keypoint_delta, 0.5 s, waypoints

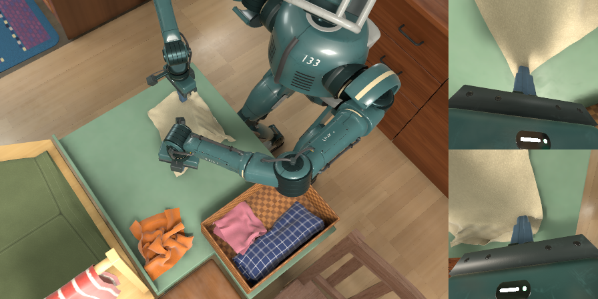R -82 1198 734, 5 100 -7, -60 9 79, 0. L -78 1199 494, -3 100 5, 98 4 -21, 0. Base. Camera 1212, 4 91 42, 100 -4 0

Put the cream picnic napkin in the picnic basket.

R485477491513499500502500502 L500504499501500500501500500
